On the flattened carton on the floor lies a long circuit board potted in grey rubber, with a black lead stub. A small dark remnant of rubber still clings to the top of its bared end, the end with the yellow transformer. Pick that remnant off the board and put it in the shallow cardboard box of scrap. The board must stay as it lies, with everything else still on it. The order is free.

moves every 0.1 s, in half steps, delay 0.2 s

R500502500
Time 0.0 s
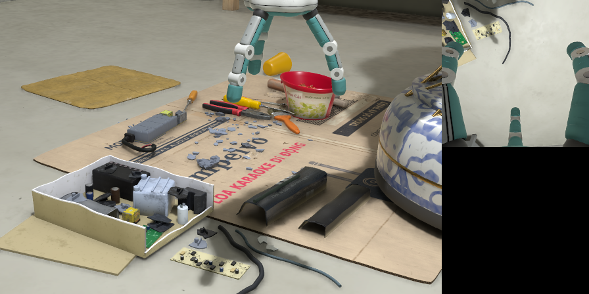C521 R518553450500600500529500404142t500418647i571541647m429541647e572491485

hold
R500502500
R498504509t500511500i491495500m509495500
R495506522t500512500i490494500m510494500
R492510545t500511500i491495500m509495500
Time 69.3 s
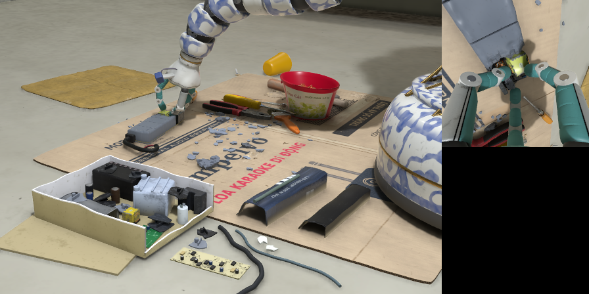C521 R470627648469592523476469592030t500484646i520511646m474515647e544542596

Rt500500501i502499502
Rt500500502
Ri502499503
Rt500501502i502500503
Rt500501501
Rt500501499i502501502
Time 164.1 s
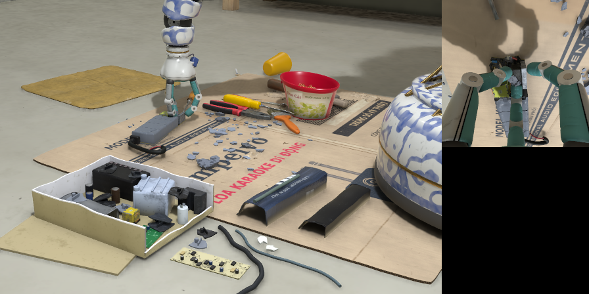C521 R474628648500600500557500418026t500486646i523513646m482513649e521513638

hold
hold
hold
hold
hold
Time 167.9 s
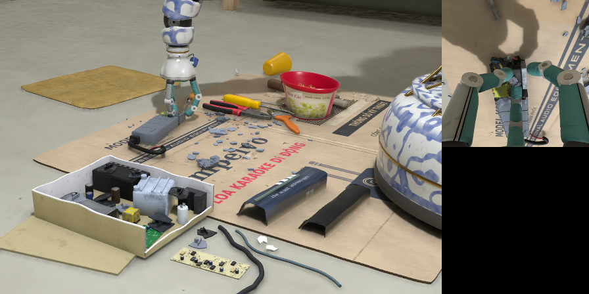C521 R474628648500600500557500418026t500487646i523513646m480513650e521513638

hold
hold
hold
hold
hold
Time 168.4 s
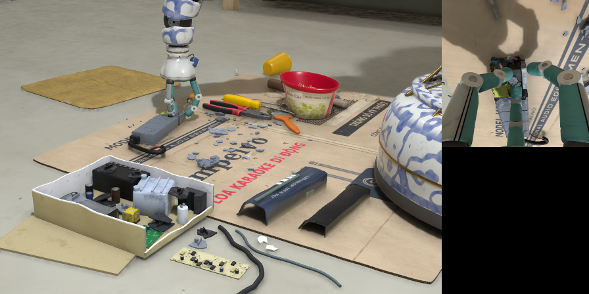C521 R474628648500600500557500418026t500487646i523513646m480513650e521513638

R500502500
R500500500
R500496500
R500492500
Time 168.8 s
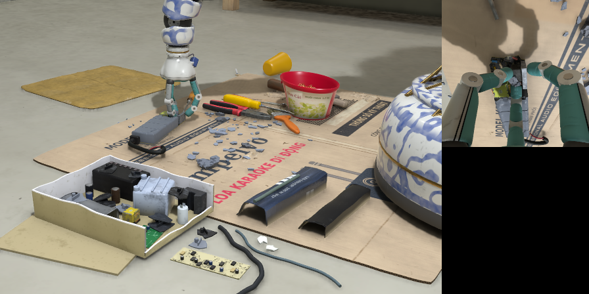C521 R474628648500600500557500418026t500487646i523513646m480513650e521512638

R500488500
R500484500
R498480500e502478510
R498476500
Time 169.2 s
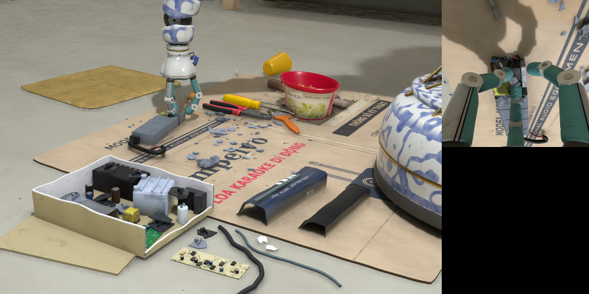C521 R474626648500600500557500418026t500488645i523513646m480513650e521510639

R498476502
R498478500
R500486500
hold
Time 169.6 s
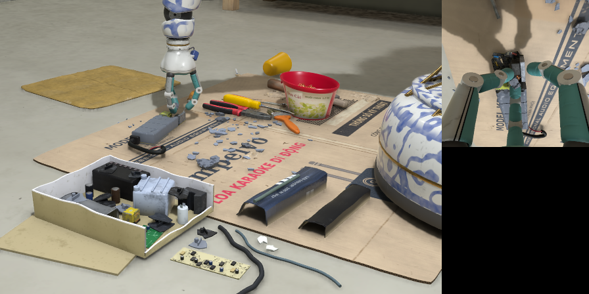C521 R474623648500600500557500418025t500489645i523513646m480511650e521507640

hold
R500502500
hold
hold
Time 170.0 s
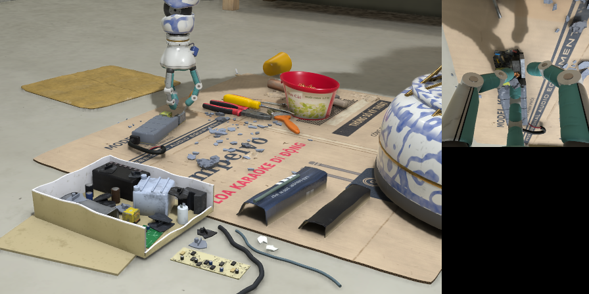C521 R474621648500600500557500418025t500489645i523513646m480511650e521504641

hold
hold
hold
hold
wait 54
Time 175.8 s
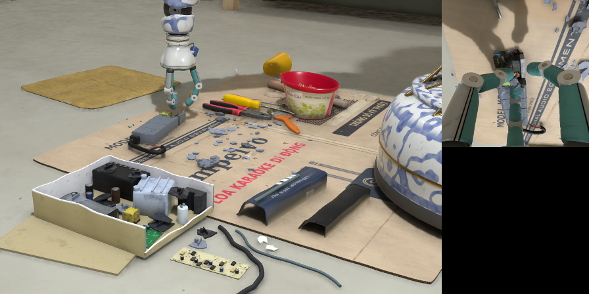C521 R474621648500600500557500418025t500489645i523513646m480511650e521504641

hold
hold
hold
hold
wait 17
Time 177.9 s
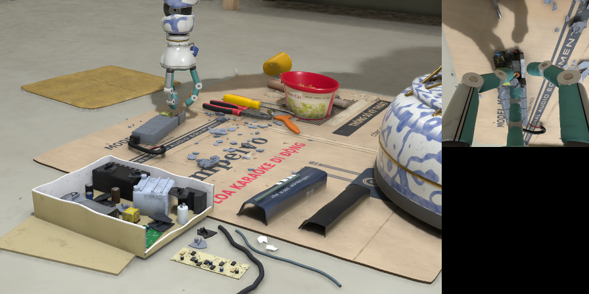C521 R474621648500600500557500418025t500489645i523513646m480511650e521504641

hold
hold
hold
hold
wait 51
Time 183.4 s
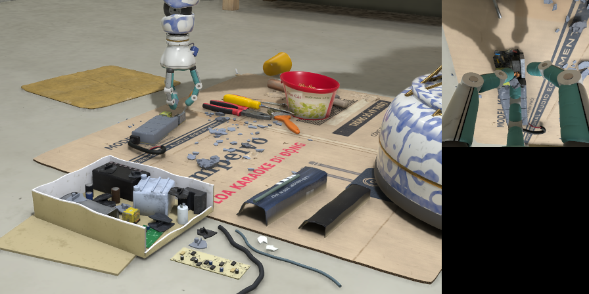C521 R474621648500600500557500418025t500489645i523513646m480511650e521504641

hold
hold
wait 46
R501496485500502500500
R501488469500506500500
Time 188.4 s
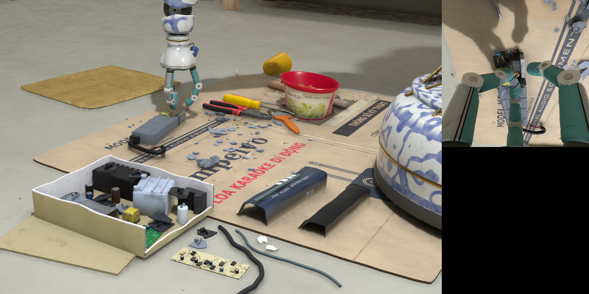C521 R474621648500600500557500418025t500489645i523513646m480511650e521504641

R501480442498510500500
R500476418498514500500e499464469
R503478393496518501500
R503478374496522501500
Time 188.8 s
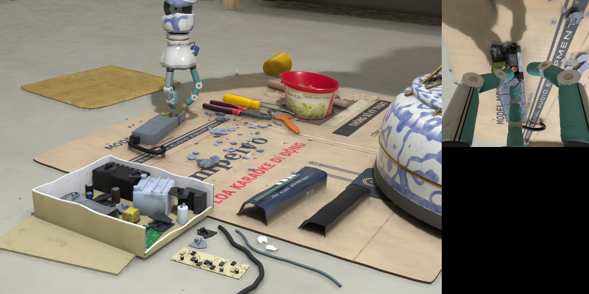C521 R474619644499600500555500416025t500489645i523513646m480511650e520501641

R500478365496524501500
R502482362496524501500e493474430
R503488376496520501500e496482435
R501490393496518501500e491484443
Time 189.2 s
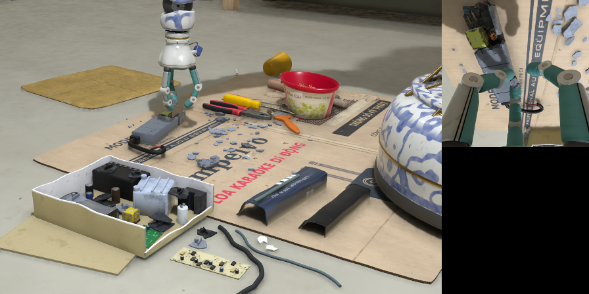C521 R474615625498600499545499411025t500489645i523513646m480511650e519495632

R500492410496514501500e474470448
R503494411496514501500e456456440
R502494401496516501500e444452424
R498492392496518501500e443450408
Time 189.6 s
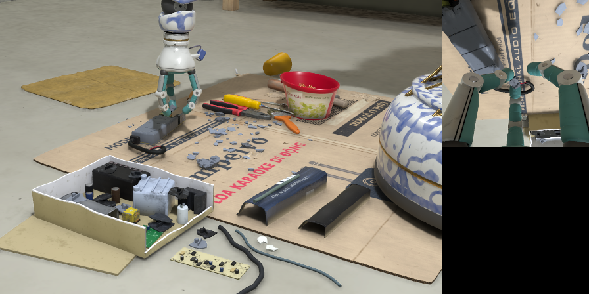C521 R475612605497600497534498406025t500489645i523513646m480511650e515490620

R499492377496520501500e447456391
R497492369496522501500e451462380
R497494359496524501500e461468371
R499494359496524501500
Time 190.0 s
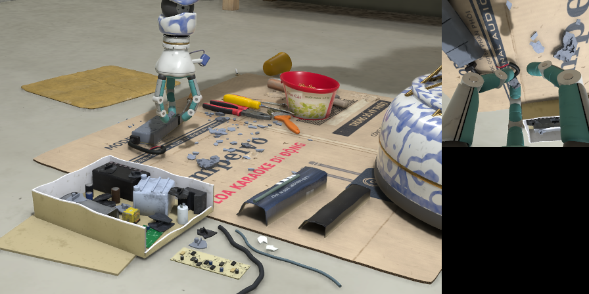C521 R475611587496600495524496403025t500489645i523513646m480511650e506483603

R496496355497524503500
R494496356497524503500
R494498356497524503500
R495498358496524501500
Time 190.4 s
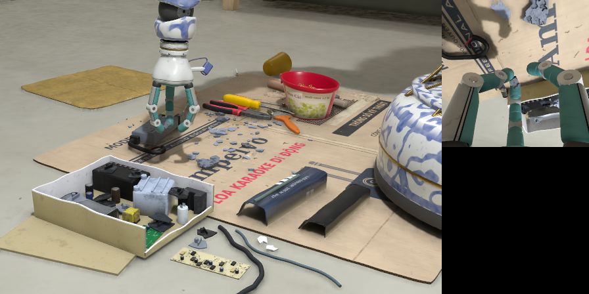C521 R474609566494600494513495401025t500489645i523513646m480511650e503480587

R494500356496524501500
R492502356497524503500
R490504355497524503500
R490508355495524503500e503520395
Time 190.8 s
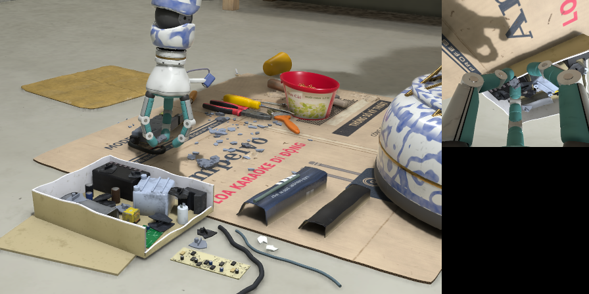C521 R474609543492599493499493400025t500489645i523513646m480511650e501480568

R489512357495524503500
R489518359495524503500
R487524368497522503500
R482530381497520503500
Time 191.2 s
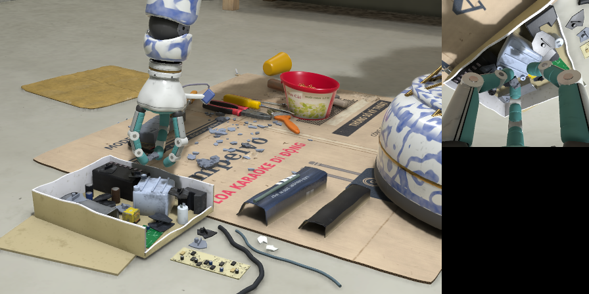C521 R472610516490599492484491402025t500489645i523513646m480511650e501484546

R486540403498518502500
R485546423497516503500
R491550453498514502500
R493550471498510502500
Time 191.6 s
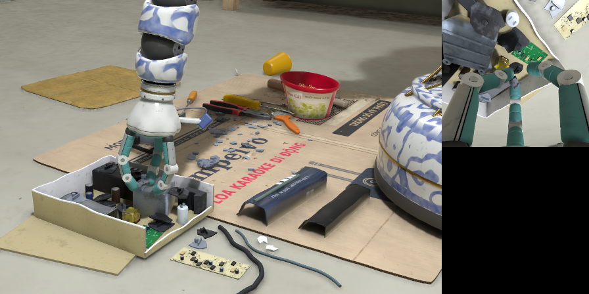C521 R469613498488599492474489404025t500489645i523513646m480511650e503492537

R495542487498508502500
R501534496
R498520498
hold
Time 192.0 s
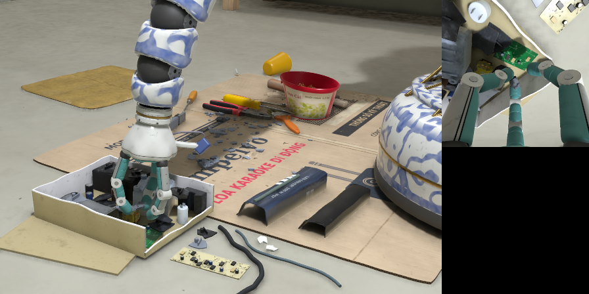C521 R468622492487599492467488406025t500489645i523513646m480511650e509506532

hold
hold
hold
hold
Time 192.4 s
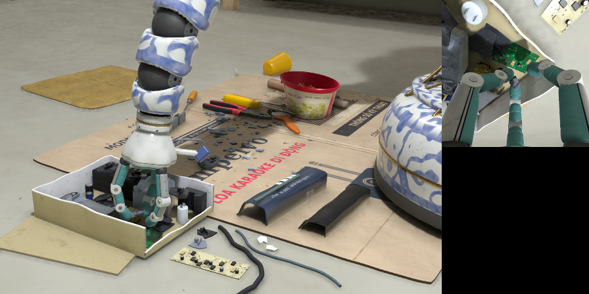C521 R468623491486599492467488406025t500489645i523513646m480511650e510507532

hold
hold
R500502502
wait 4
R500504500
R500508500
R498512500
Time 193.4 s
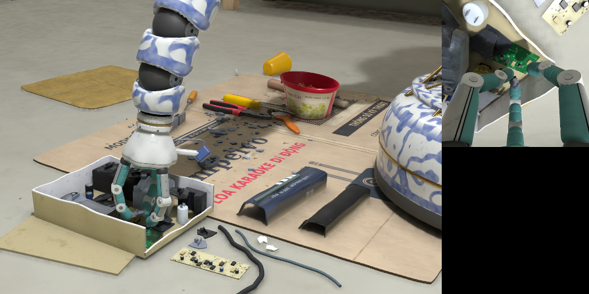C521 R468623492486599492467488406025t500489645i523513646m480511650e509507532

R498514502
R497516503
R495516503
R494516501
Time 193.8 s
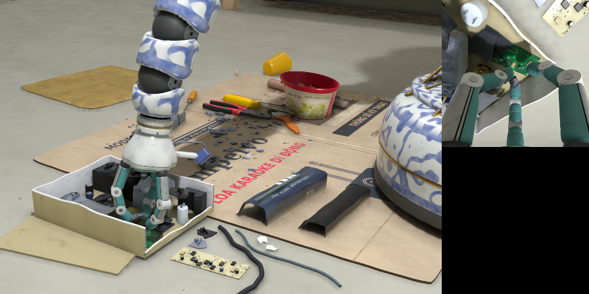C521 R468625492487599492467488407025t500489645i523513646m480511650e510509532

R494516499
R494516499
R496518501
R500518502
